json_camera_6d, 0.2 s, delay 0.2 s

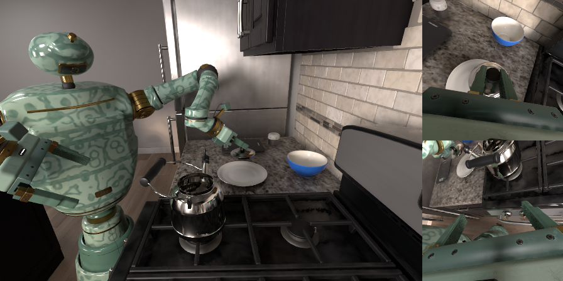R -290 84 447, 67 45 59, 25 61 -75, 110. L 118 14 766, 79 44 43, 31 32 -90, 25. Camera 1362, -5 -93 -36
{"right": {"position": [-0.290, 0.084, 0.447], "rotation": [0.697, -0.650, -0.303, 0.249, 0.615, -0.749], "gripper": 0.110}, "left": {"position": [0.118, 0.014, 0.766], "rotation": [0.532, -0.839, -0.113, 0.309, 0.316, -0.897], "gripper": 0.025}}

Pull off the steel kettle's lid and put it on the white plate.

{"right": {"position": [-0.290, 0.084, 0.446], "rotation": [0.697, -0.651, -0.303, 0.249, 0.615, -0.748], "gripper": 0.110}, "left": {"position": [0.123, 0.061, 0.815], "rotation": [0.503, -0.863, -0.042, 0.438, 0.297, -0.849], "gripper": 0.000}}
